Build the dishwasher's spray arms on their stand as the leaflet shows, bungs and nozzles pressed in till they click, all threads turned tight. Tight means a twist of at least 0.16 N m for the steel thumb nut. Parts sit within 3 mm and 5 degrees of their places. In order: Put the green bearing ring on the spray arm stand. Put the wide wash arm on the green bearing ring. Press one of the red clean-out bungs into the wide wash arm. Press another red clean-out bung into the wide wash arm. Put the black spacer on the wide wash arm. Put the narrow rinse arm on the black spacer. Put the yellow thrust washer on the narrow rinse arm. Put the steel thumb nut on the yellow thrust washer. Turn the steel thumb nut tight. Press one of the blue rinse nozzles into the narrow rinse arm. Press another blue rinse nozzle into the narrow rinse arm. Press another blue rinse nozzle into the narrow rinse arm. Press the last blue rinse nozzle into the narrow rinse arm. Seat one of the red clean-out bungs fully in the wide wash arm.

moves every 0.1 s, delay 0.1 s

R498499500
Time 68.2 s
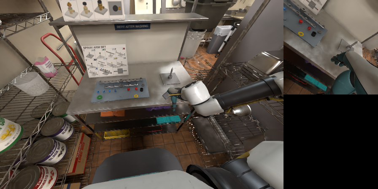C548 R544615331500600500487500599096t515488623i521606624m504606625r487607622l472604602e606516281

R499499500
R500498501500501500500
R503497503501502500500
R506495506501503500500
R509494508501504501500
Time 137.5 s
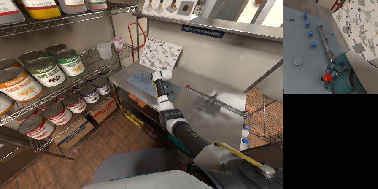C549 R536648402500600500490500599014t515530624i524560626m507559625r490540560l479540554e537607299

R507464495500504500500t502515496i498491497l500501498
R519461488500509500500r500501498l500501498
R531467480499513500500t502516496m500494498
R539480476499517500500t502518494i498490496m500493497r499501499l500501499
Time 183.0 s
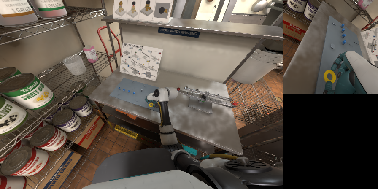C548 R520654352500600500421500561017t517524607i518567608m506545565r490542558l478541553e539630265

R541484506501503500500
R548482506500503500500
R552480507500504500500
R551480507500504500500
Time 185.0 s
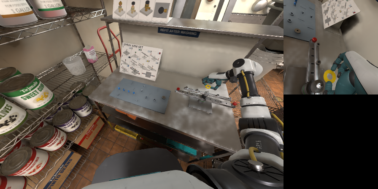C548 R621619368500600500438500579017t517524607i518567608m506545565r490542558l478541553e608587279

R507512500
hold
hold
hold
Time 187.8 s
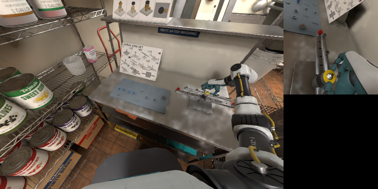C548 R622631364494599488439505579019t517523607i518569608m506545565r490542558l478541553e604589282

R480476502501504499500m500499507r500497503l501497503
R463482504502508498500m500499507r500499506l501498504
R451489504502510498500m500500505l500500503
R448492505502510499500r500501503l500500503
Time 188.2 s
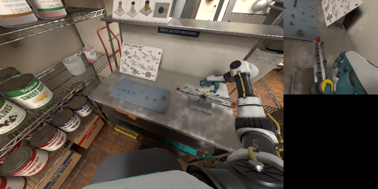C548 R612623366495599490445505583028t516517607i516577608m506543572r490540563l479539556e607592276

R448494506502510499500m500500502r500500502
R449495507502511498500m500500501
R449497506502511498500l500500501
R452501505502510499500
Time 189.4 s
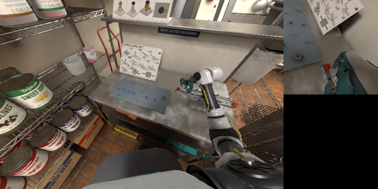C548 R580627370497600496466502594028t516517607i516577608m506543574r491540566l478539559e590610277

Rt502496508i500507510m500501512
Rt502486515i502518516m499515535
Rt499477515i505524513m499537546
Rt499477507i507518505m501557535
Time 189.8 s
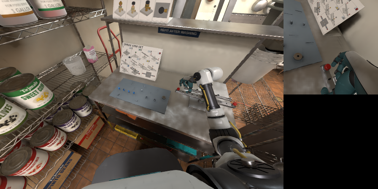C548 R580627370497600496466503594049t518507620i517592623m505550601r491540566l478539559e590610277

Rm501546514
Rt499494498i503502499m501527501
hold
hold
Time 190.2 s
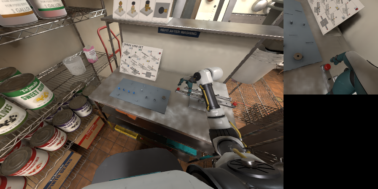C548 R580627370497600496466503594096t516489623i523602625m506605625r491540566l478539559e590610277

hold
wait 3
R487504501500503499500t500506502i501499500m500496500
R473511503501506499500t500519502i501491500m500487500
R459518505501508499500m500487500
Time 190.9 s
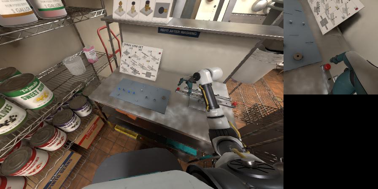C548 R578627370497600496468503595096t515489623i523600626m506605625r491540566l478539559e588611277

R452522506502509498500i500494498m500488500
R449525506502510497500t500510499i500493499m500488500
R453527505502510498500t500511500i500489500m500488500
R467528503501507498500t500506500i500487500m500488500
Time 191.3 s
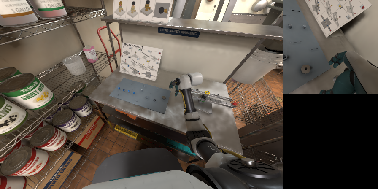C549 R558638373499600499482501598061t515511624i524588625m506586625r491540566l479539559e559623278

R483527501501504499500t500504500i500494500m500495500
R494517500t499502500i500495500m500496500
Rt500502500i500499500m500499500
Rt500501500i500498500m500498500
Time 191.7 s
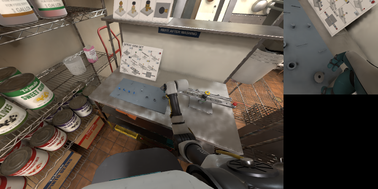C548 R552647374500600500487500599047t515516624i524578625m506578625r491540566l479539559e553625276

Rt500503500i500498500m500498500
Rt500501500i500499500m501500500
R496503499
R490511498t500499500
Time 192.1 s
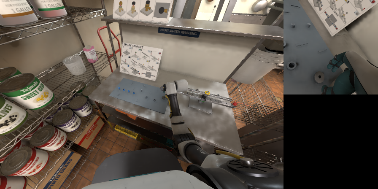C548 R552647374500600500487500599042t515518624i524576625m506576625r491540566l479539559e553626276

R488518497
R492519498m499499500
R497513499
R499505499
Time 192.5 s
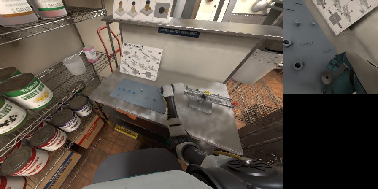C548 R549654374500600500487500599044t515518624i524576625m507577625r491540566l479539559e549627274

R499500499
hold
hold
Rt500505500i500495500m500495500
hold
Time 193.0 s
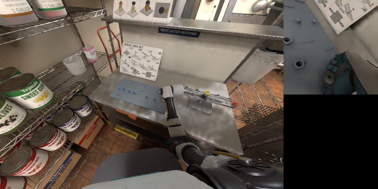C548 R549656374500600500487500599043t515518624i524576625m506576625r491540566l479539559e549627273

Rt500505500i500495500m500495500
Rt500504500i500495500m500495500
Rt500504500i500495500m500495500
Rt500504500i500495500m500495500
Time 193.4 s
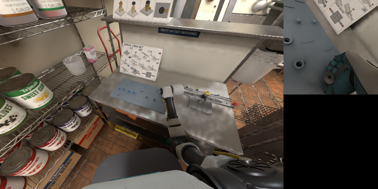C548 R548656374500600500487500599031t515523625i524570625m506569625r491540566l479539559e549627273

Rt499500500i500495500m500495500
Rt500502500i500499500m500499500
Rt500508498i499497499m500498499r500500499l500500499
Rt501515496i499496498m500496498r500500497l501500497
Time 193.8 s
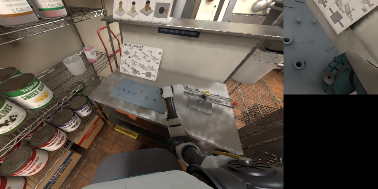C548 R548656374500600500487500599027t515523625i524565626m506566626r491540566l479539559e549627273

R499498499t502516496i499494498m500494497
R499492499i499493498r500500497l501501497
R499484499i499492498m500492497r500500497
R499474499t501514497m500493498l500500498
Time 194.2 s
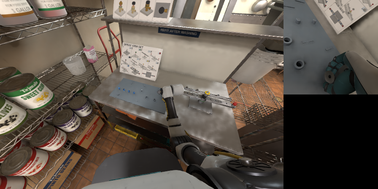C548 R548654374500600500487500599024t515527624i524566625m506566625r491540562l479540556e549627274

R499467499r500500497l500500498
R499457499
R500449499r499501497l500501498
R506445499500497500500
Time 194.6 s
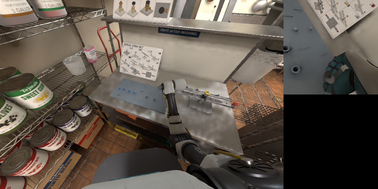C548 R548643374500600500487500599024t515526624i524566625m506566625r491540559l479540554e549625277

R515449498500494500500
R531463497500490500500r500501499l500501498
R545477497499486500500
R552488496499483500500
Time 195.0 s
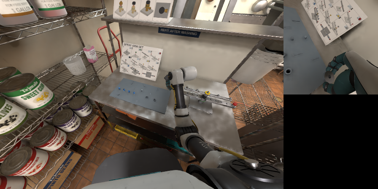C549 R555624373500600501479499598024t515526624i524566625m506566625r490541557l478541552e560619284

R554493496500482500500r500502499
R553495496500482500500
R553494496500482500500
R553494496501483501500
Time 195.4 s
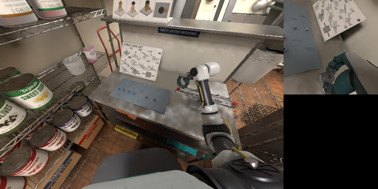C548 R577621372501600500456501590024t515526624i524566625m506566625r490543556l478542551e587609281

R554494496501483501500
R554494496500483500500
R554494496500482500500
R548495497500484500500
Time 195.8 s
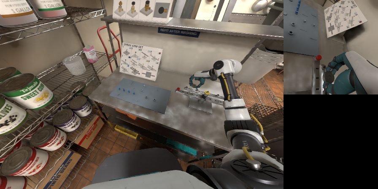C548 R602619371500600500432500574024t515526624i524566625m506566625r490543556l478542550e602592283

R542496497500486500500
R536496497500488499500
R529496497501490499500
R523496496500492499500
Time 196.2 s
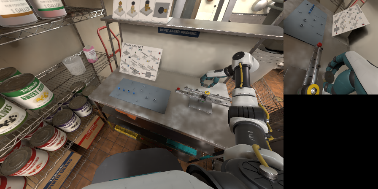C549 R618618371499600500421500561024t515526624i524566625m506566625r490543556l478542550e601584290

R513496496500494499500
hold
R498498497
hold
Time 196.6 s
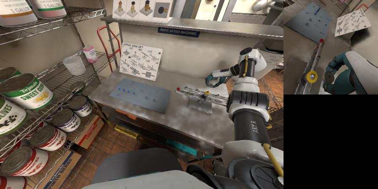C549 R625617370500600501416499554024t515526624i524566625m506566625r490543556l478542550e598573298

hold
hold
R498498497
R497498496
hold
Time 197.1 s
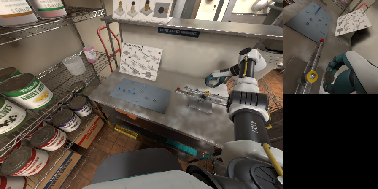C549 R625618370500600500416500554024t515526624i524566625m506566625r490543556l478542550e597573298

R497497496
hold
hold
R498498497
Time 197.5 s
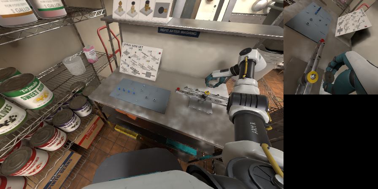C549 R624618370500600500416500554024t515526624i524566625m506566625r490543556l478542550e598575297

R498498496
R496500491t502514496m500493497
R493502485
R492503481
R492503482
